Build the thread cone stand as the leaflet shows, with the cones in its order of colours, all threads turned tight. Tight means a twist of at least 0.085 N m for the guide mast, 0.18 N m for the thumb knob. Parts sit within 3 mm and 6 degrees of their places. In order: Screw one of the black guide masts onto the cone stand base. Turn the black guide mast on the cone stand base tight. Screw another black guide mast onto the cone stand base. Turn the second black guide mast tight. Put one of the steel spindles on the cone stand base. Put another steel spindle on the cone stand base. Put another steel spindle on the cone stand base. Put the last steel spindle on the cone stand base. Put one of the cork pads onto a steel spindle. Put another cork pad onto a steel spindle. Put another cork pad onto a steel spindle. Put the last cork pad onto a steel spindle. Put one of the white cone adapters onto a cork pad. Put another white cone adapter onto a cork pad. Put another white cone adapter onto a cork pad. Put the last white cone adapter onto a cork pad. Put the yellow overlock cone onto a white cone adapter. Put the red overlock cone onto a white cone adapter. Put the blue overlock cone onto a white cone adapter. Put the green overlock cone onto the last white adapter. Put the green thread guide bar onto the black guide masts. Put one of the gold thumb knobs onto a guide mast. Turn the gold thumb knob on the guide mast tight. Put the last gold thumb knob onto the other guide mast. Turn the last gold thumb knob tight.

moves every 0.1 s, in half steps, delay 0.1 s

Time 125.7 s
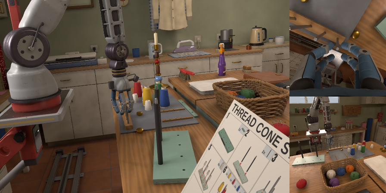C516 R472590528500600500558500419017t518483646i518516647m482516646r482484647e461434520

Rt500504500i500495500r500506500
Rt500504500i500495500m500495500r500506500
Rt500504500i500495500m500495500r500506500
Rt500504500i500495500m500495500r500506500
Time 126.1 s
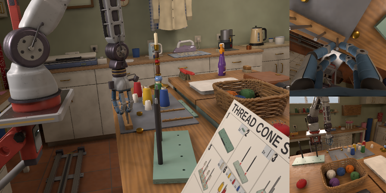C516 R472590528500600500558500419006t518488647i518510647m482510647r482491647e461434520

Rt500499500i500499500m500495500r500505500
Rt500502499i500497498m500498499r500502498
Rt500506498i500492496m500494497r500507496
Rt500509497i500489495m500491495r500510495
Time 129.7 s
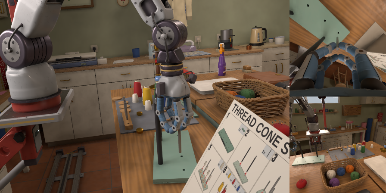C516 R518580430499600500564501423003t518490647i518509647m482506646r482495646e471436450

R500546498
R500524500
hold
hold
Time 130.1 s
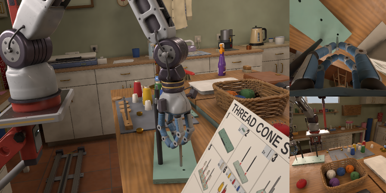C516 R518584430500600500564500423003t518490647i518509647m482506646r482495646e474440449

R500500500
hold
hold
hold
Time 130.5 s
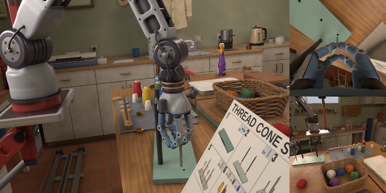C516 R518584430500600500564500423003t518490647i518509647m482506646r482495646e474440449

R502500501
R505504503
R509510504
R510514506
R507514504
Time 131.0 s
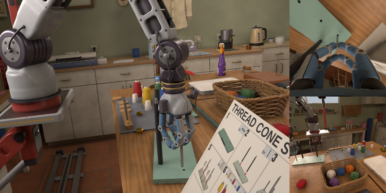C516 R520586431500600500564500423003t518490647i518509647m482506646r482495646e476442449

R503512503
R500510500
R500510498
R498512499
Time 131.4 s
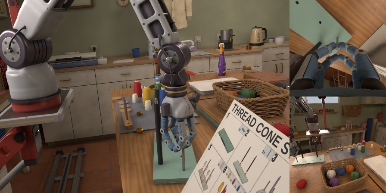C516 R520588431500600500564500423003t518490647i518509647m482506646r482495646e477443449

R498514500
R499510502
R499508502
hold
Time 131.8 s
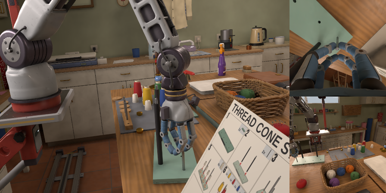C516 R520591431500600500564500423003t518490647i518509647m482506646r482495646e478444448

R500502500
hold
hold
Rt500504498i500495498m500496498r500504498
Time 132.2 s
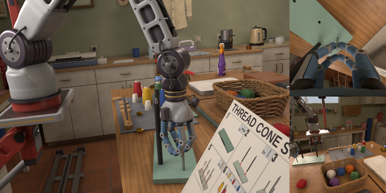C516 R520591431500600500564500423005t518489647i518510647m482507646r482494646e479445448

R500502500t500499500i500499500m500499500r500501500
Ri500501500m500501500r500499500
hold
R500496500t500499500i500501500m500501500r500499500
R500488500i500501500m500501500r500499500
R500466500t500495500i500505500m500505500r500495500
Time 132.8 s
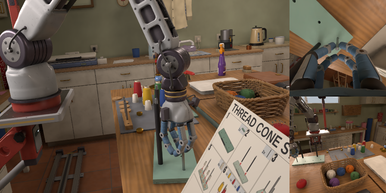C516 R520589431500600500564500423008t518487647i518511647m482509646r482493646e478444448

R500442500t500494500i500506500m500507500r500491500
R498408500t500497499m500507500
R497386503r500494500
R496374507i500501499
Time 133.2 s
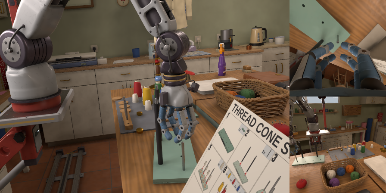C516 R520574432500600500564500423017t518483646i518517647m482516646r482485646e469434452

R494376516
R487386530t500500501
R480402544
R471424565500498500500
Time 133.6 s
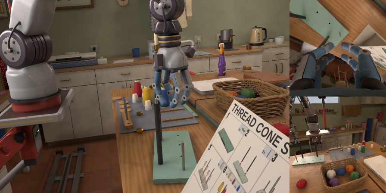C516 R517551437500600500564500423017t518483647i518517646m482516646r482483646e454421460

R463442582
R456464598
R454486606500498502500
R450506614
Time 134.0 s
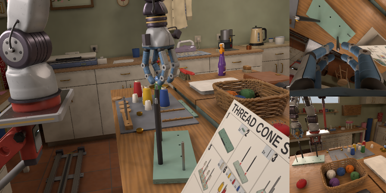C516 R509542456500600499565499424017t518483647i518517646m482516646r482483646e442414471

R447518618
R446528621502498500500
R446536621
R446542621
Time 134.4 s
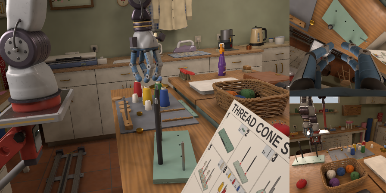C516 R497548482500600499565499424017t518483647i518517646m482516646r482483646e437412479

R446544621502498501500
R448546620
R448548622
R446548623502498500500
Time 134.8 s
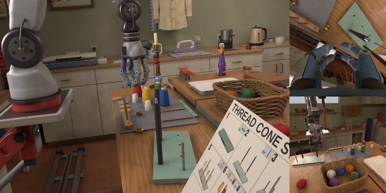C516 R487556504500600499566500425017t518483647i518517646m482516646r482483646e439414489

R446546623
R446546621
R449548618502498501500
R454550604
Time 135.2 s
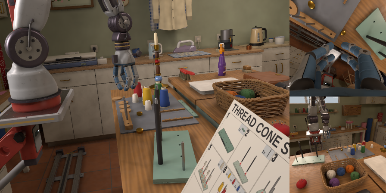C516 R476566527500600499567499426017t518483647i518517646m482516646r482483646e442418505

R464552587
R477550557
R487544530
R497530511
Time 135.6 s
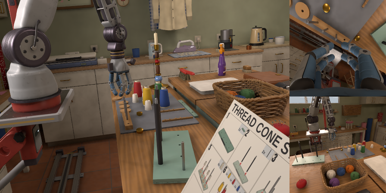C516 R470575540500600499567500426017t518483647i518517646m482516646r482483646e446424518

R499516504
hold
hold
hold
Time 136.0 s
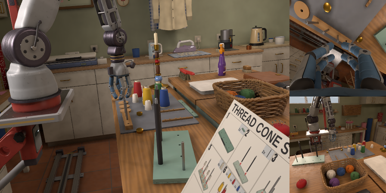C516 R470577540500600500567500426017t518483647i518517646m482516646r482483646e448425519

R500506500
R500514502
R500534502
R499552502
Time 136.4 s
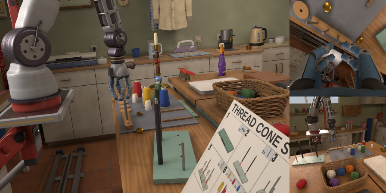C516 R470582540500600500567500426017t518483647i518517646m482516646r482483646e450427521

R498560500
R500552500
R500534500
R500518500
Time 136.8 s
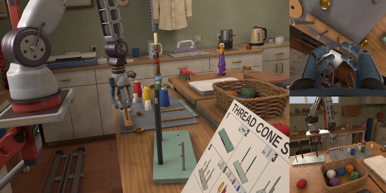C516 R470591541500600500567500426017t518483647i518517646m482516646r482483646e457435528

hold
R500502500
R500500500
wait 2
Rt500504499i500497500m500498500r500503500
Rt500506499i500496500m500496500r500504500
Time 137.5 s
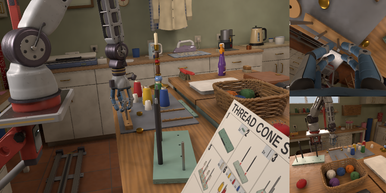C516 R470591541500600500567500426014t518485647i518516646m482516646r482484646e457436528

Rt500505500
Rt500504500i500496500m500496500r500504500
Rt500504500i500496500m500496500r500504500
Rt500505500i500496500m500496500r500504500
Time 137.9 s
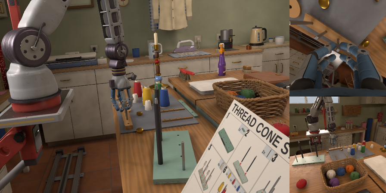C516 R470591541500600500567500426006t518490647i518512647m482511646r482488646e457436528

Rt500499500i500501500m500496500r500504500
Rt500499500m500496501r500504501
Rm500496500r500504500
Rt500502499i500498499m500499499r500501499
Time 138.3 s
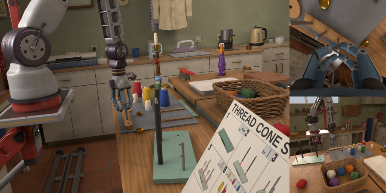C516 R470591541500600500567500426007t518490647i518513647m482507647r482493647e457436528

Rt500506498i500492498m500494497r500506497
Rt500508497i500488496m500491495r500509495
R500498500t500506498i500491497m500493497r500508497
R500494500m500493497
R500478500t500506497r500507497
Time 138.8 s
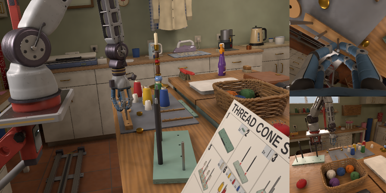C516 R470591541500600500567500426003t518492646i518511646m482506646r482494646e457435528

R500454500i500491497
R501424498
R503398497i500491496
R513388493500504500500i500490496m500492497r500508497
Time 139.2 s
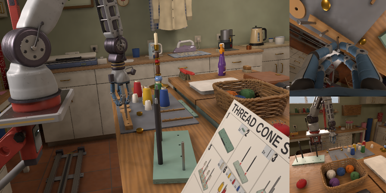C516 R470577540500600500567500426003t518492646i518511647m482506646r482494646e448425519

R523394486500510500500t500507497r500508496
R539414476498516500500
R557436463498524500500
R577462452500532500500
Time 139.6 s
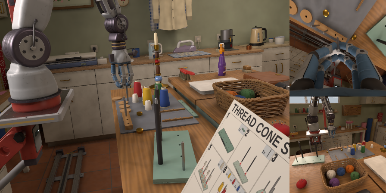C516 R478559536500600500559500420003t518492646i518511646m482506646r482494646e438416505

R592482440500538500500
R603500433500544500500
R612510429498546500500
R613516426498548499500
